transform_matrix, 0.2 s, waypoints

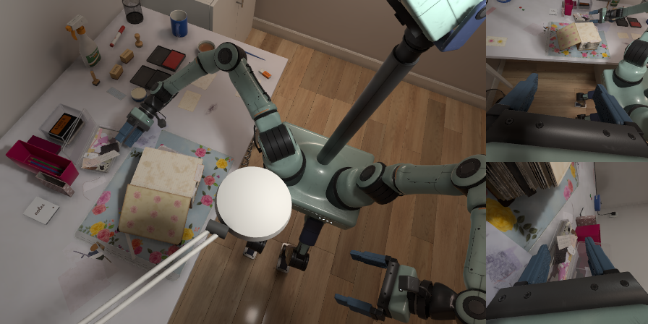R 55 -695 63, 89 -24 -38, 36 -10 93, 60. L 307 83 401, -8 -78 -62, -99 13 -4, 94. Camera 525 -157 1104, -48 -9 -87, -36 93 10
right matrix: 0.265 0.362 0.894 0.055 0.964 -0.104 -0.243 -0.695 0.005 0.926 -0.377 0.063; gripper: 0.060
left matrix: -0.108 -0.991 -0.077 0.307 -0.610 0.127 -0.782 0.083 0.785 -0.038 -0.618 0.401; gripper: 0.094

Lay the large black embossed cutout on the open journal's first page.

right matrix: 0.269 0.369 0.890 0.082 0.963 -0.116 -0.243 -0.704 0.014 0.922 -0.387 0.051
